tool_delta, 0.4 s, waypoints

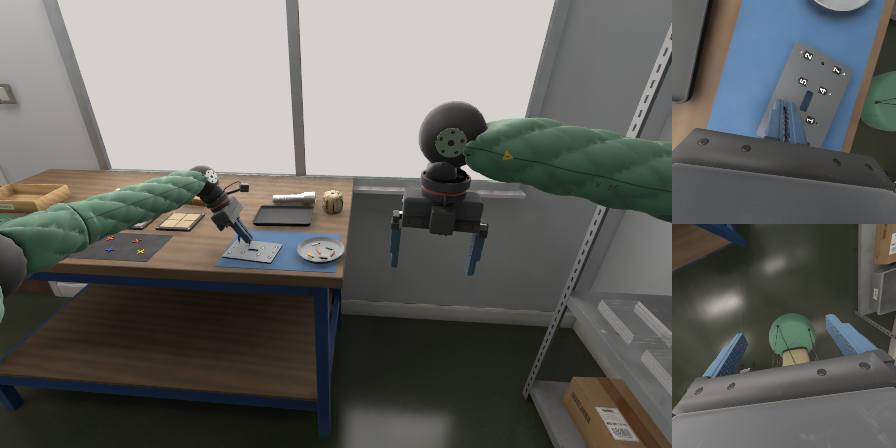R 158 321 462, 0 100 0, 98 0 -19, 110. L -267 522 883, 50 87 0, 0 0 -100, 4. Camera 551, 0 47 88, 100 0 0

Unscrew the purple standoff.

R501501500500500500500 L500502500539500433496
